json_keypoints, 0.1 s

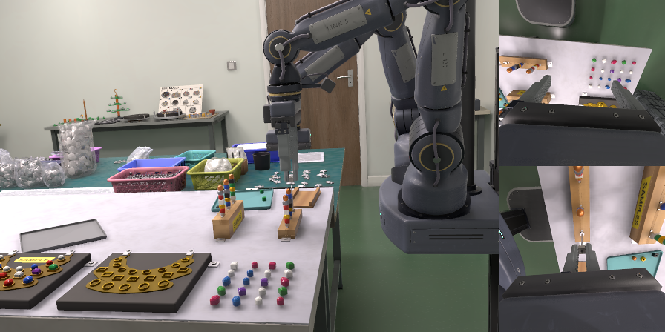R 403 49 974, 0 0 -100, 100 4 0, 12. L 363 330 1079, 0 0 -100, 0 100 0, 110. Base. Camera 208 1390 1297, 22 -95 -21, -98 -20 -8
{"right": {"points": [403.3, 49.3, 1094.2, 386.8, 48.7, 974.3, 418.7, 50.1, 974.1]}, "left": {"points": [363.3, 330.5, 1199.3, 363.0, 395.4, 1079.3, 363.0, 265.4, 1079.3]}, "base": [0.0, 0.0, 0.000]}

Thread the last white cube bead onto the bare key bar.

{"right": {"points": [403.5, 49.6, 1091.0, 392.8, 49.2, 971.1, 413.2, 50.1, 971.0]}, "left": {"points": [362.9, 330.4, 1199.3, 362.8, 395.5, 1079.3, 362.8, 265.5, 1079.3]}, "base": [0.1, 0.0, 0.000]}
